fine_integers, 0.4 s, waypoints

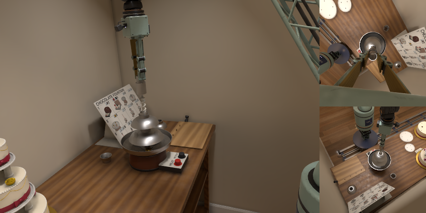R 770 -244 450, 0 0 -100, 71 -71 0, 34. Camera 286 709 665, 37 -87 -33, -93 -36 -7
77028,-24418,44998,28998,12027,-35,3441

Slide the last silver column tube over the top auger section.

76993,-24393,40560,28984,12022,-24,2308
